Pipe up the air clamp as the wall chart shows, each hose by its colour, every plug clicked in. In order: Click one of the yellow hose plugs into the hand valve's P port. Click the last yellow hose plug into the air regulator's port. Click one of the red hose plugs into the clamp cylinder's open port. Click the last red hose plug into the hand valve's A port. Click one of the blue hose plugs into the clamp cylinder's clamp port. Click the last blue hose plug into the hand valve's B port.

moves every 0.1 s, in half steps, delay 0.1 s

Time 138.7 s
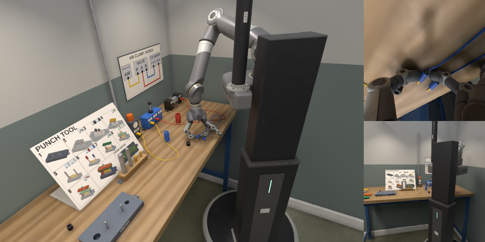C530 R515671500504598482598500519018t500479657i530626655m500520659r470624657e549525562

Rm500496501
Rt500501500i500497503m500496499r500499501
Rt500509495i500494505m500484491r500494505
Rt500516490i500491508m500473482r500493506
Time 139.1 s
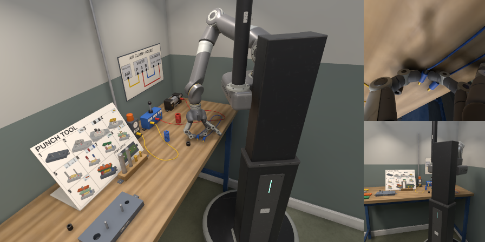C530 R515671500504598482598500519012t500481656i530626655m500516659r470624657e549525562

Rt500518489m500473481r500492506
Rt500520489i500493506m500473483r500492506
Ri500491508r500492506
Rm500472483r500492505
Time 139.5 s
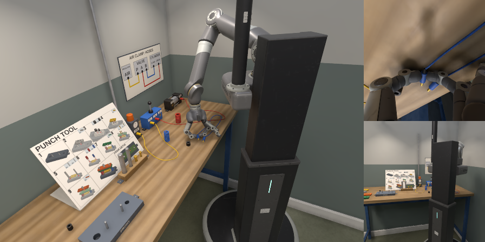C530 R515671500505598482598499519007t500483656i530626656m500513657r470614665e549525561

Ri500492507m500472482r500492505
R500504500i500490508r500492505
R500492500i500489509r500492505
R498476502t500519488i500488510m500472481r500492505
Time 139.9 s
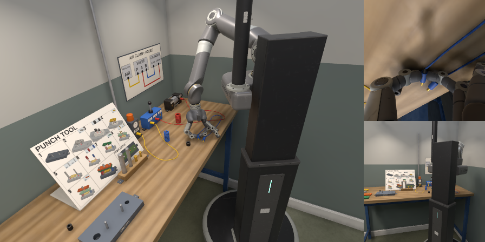C530 R516670501506598482598498519007t500483656i530622659m500513658r470608669e548525561

R497456506497504504500i500488509r500492505
R496440512498510502500r500493504e544454503
R490440539500530500500t500517489m500474483e561456510
R484448564499550496500t500519488i500498501m500472481
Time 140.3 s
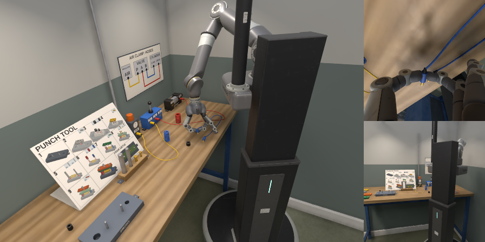C530 R515660503504598482599499513007t500483656i530608670m500513658r470598675e554517561

R479458582497560493500i500497501
R476468585495564493500i500497502r500499500
R475480591495564493500i500496502
R475492595495564493500i500495503r500499500
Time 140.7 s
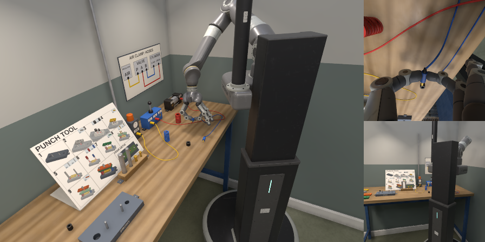C530 R510651521499598479594494467006t500484656i530605672m500513658r470596676e569511564

R473498595493564495500i500498501r500498500e546524517
R473500595493564495500i500497501e542526517
R475500595495564495500e532524513
R475500595495564495500
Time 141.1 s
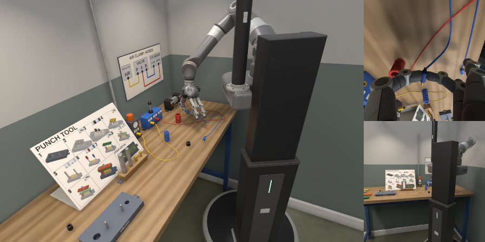C530 R503651542493597476566487426006t500484656i530600674m500513658r470594676e579515568

R475500593495564495500i500496501
R475500593495564495500
R475504591494562497500t500519487i500496502
R476508589494560497500
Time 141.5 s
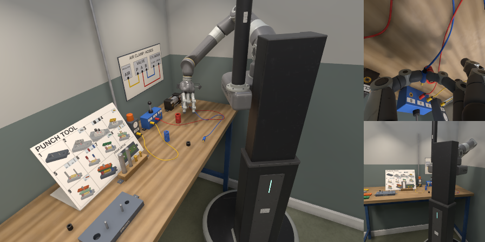C530 R497651563485596477522480405006t500484656i530596675m500513658r470594676e583520570

R476512585494558499500
R477518579494554501500
R477524567496544501500
R477530553498534502500
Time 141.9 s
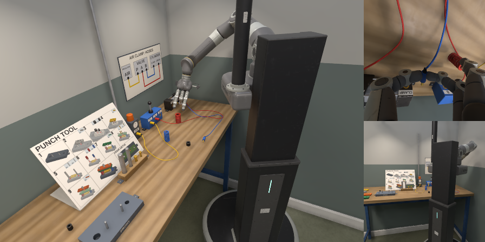C530 R492654581476595480480475405006t500484656i530594677m500513658r470594676e582526571

R479534533500518500500
R481534515502506500500
R489522504
Rt500516489i500498500m500475485r500499501
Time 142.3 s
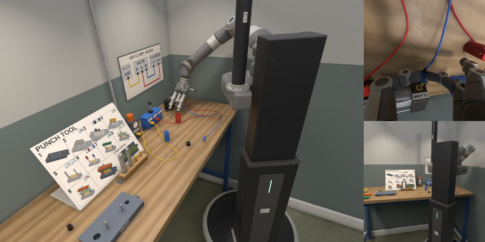C530 R487661588474595482468474409006t500484656i530594677m500513658r470594676e578534573

Rt500513492i500498501m500480489r500498501
Rt500510494i500496502m500485493r500495502
Rt500508496i500498501m500488495r500497501
Rt500508495i500500499m500488494r500500501
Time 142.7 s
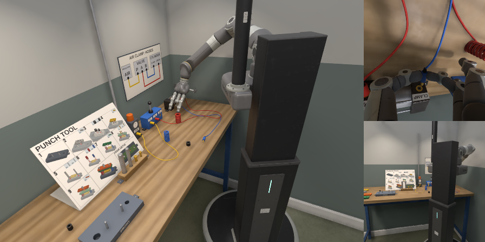C530 R487661588474595482469474409007t500483657i530591678m500513659r470591677e578534573

Ri500502499r500503499
hold
R498500502
R493498507498504498500i500501499r500501499
R486498512497506495500
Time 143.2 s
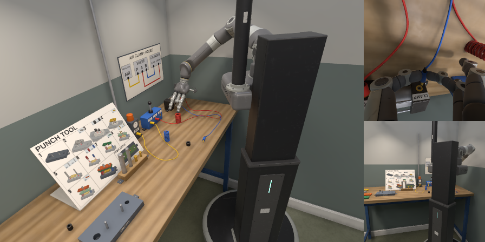C530 R487661588474595482469474409007t500483657i530593677m500514659r470593677e577534573

R484500512499506496500
R487500508
R491502505500502498500
R495502503
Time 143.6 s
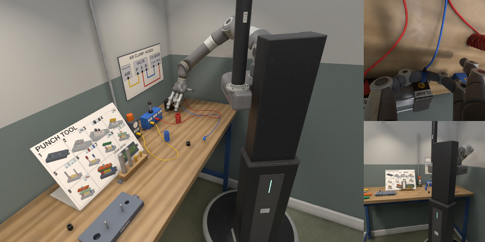C530 R484661590476595482464474410007t500483657i530594676m500514659r470594676e574536572

R493502503
R493502503
R493500503
R493500503
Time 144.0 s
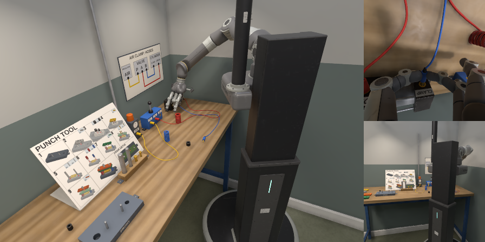C530 R483662591476595482464474410007t500483657i530594676m500514659r470594676e572537572

R495500503
Rt500511493i500501500m500484491r500501500
Rt500513492m500481488
Rt500515491m500478486
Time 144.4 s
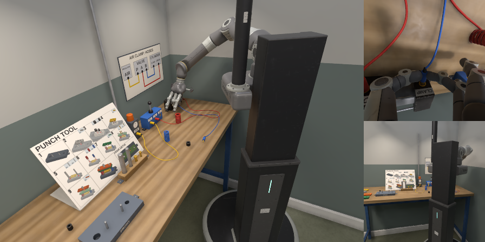C530 R482662591476595482464474410007t500483657i530594676m500514659r470594676e571537572

R496500501t500518488m500474482
R489498502t500519487m500471480
R483498505
R479498507t500521486m500469479
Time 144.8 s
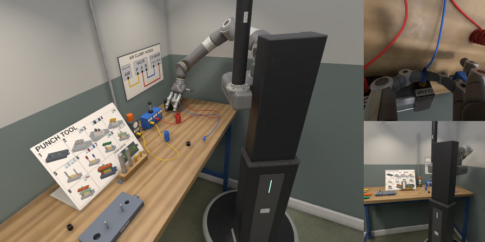C530 R482662591476595482464474411006t500484657i530595676m500513658r470595676e571537572

R477498506
R477496506
R470494507
R466496511
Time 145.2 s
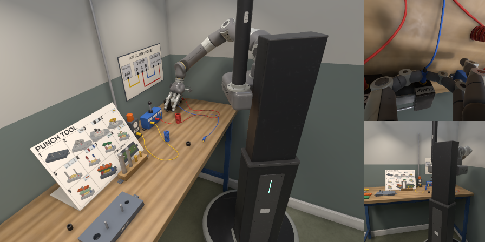C530 R480662592476595482463474411006t500484657i530595676m500513658r470595676e569539571

R464496512
R468494509
R470496507
R479496507502498502500
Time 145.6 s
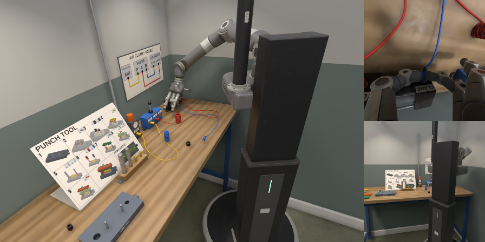C530 R479662592476595482463474411006t500484657i530595676m500513658r470595676e567540571

R487496504
R496496501
R504498499
Rt500521486m500469477
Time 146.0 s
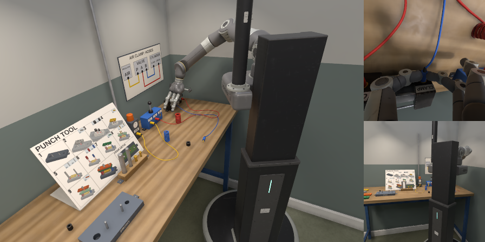C530 R479662592475595482463474411006t500484657i530595676m500513659r470595676e569538572

R502498498
R502498498
hold
R504498501500500500500
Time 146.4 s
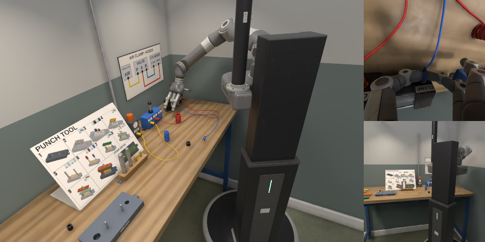C530 R479662592476595482464474410006t500484657i530595676m500513659r470595676e569538572

hold
R504498499t500516490m500475484
R500498498t500506497m500490495
R500500500t500499500m500500501
R500500500t500498500m500502500
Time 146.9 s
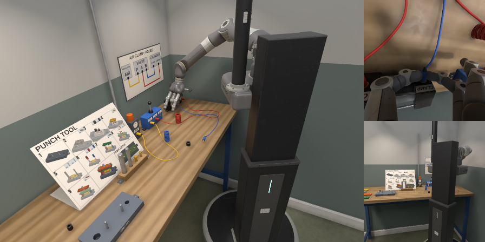C530 R479662592476595482463474411007t500483658i530595676m500513659r470595676e569538571

Rt500497499m500502499
Rt500496499m500503499
Rt500491500i500514493m500509500r500514493
Rt500493501i500517491m500509501r500520489
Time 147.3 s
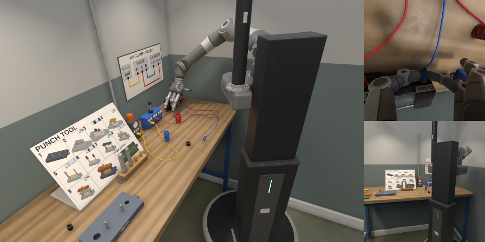C530 R479662592476595482464474411014t500480657i530595676m500517659r470595676e569538571

Rt500496501i500517490m500506501r500522486
Ri500516489m500502501r500516489
Ri500513490r500511491
R502498500i500510492r500506495
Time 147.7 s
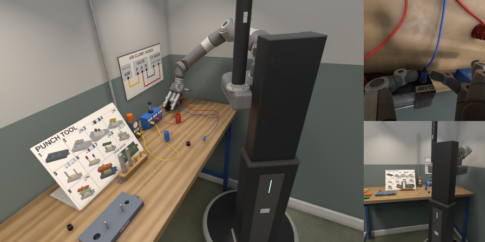C530 R479662592476595482464474411027t500474658i530617663m500524660r470620661e569538571

R510486500r500502498e516492503
R521472497r500505496
R533462493500498500500
R544460481500494500500r500503497
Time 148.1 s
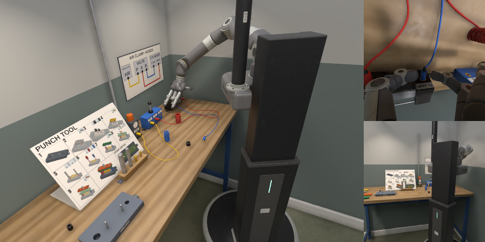C530 R483658592476595482464474410027t500474658i530624658m500524660r470623659e572536572

R546472451502476500500
R545486420504456499500
R544496402506444499500
R542500391508438501500
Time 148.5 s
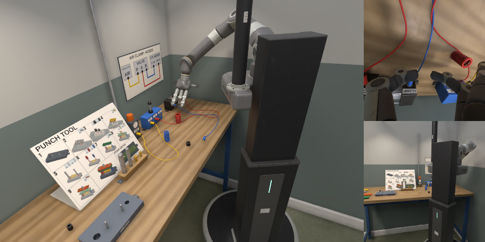C530 R493653579480596480486477404027t500474658i530624657m500524660r470625657e580526571

R542502387508436503500
R542502387507436505500e507472491
R542502387505434505500e503478492
R542500387505434505500e491476491
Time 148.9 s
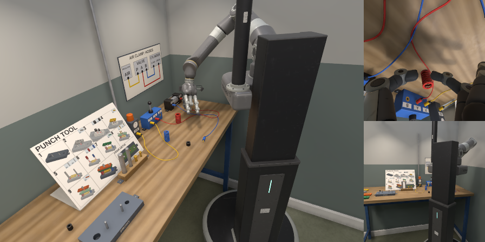C530 R503653554487597479535484408027t500474658i530624657m500524660r470625657e582518569

R542500387505436505500e478472486
R543502385507436505500e466472482
R540502387507436505500
R542502389505436505500
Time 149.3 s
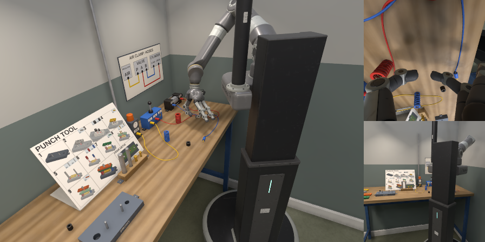C530 R512654529493598480576492436027t500474658i530624657m500524660r470625657e578511566

R542502391503438505500
R539502395503440505500
R535502404503446507500e443496479
R532506416501452506500e451510488
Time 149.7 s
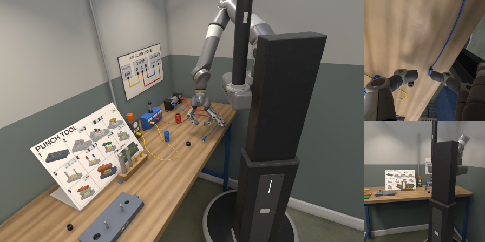C530 R521654505498598481598498478027t500474658i530624657m500524660r470625657e564505560

R521520447499470504500
R507532479498488500500
R503524496
hold
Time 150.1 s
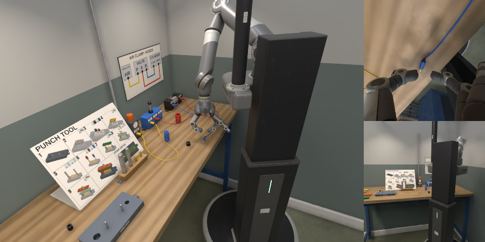C530 R525659495500598481600500497027t500474658i530624657m500524660r470625657e555510559

hold
hold
R498500500
hold
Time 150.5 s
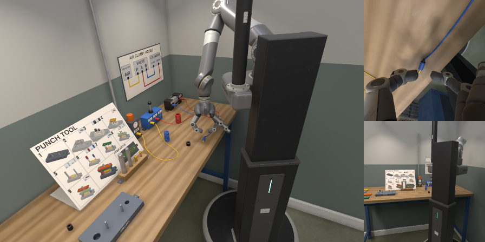C530 R525659496500598481600500497027t500474658i530624657m500524660r470625657e555511559

R500502500
R498516500500496500500
R496532497500492500500
R496538499
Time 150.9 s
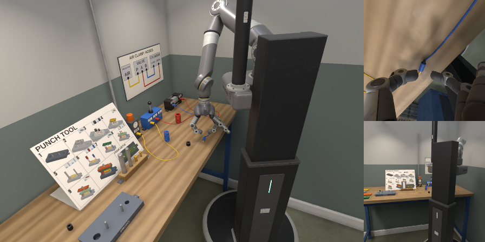C530 R525662495500598481600500499027t500474658i530624657m500524660r470625657e554513559

R496536499500496502500
R498528500
R500520500502498500500
R500514498
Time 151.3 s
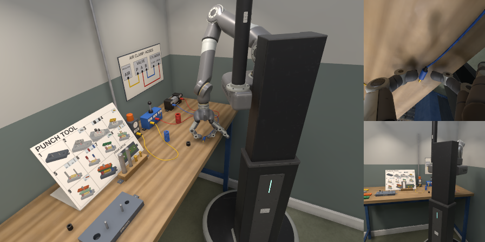C530 R524669495500598480600500502027t500474658i530624657m500524660r470625657e550521561

R500512500
hold
Rm500500501
R500506500m500500501
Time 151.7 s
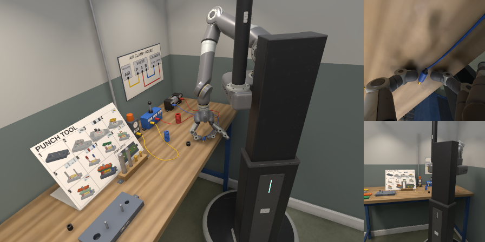C530 R524670495500598481600500503026t500474657i530624657m500524659r470625657e549523561

hold
hold
R500508502t500504501m500496501
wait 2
R502508500t500503501m500496501
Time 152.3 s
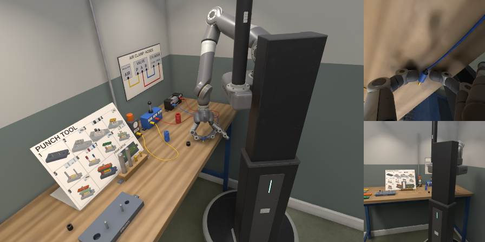C530 R524671495500598481600500503020t500477657i530624657m500520659r470625657e549523561

hold
Rm500497501
Rt500502501m500497501
Rt500502501m500497501
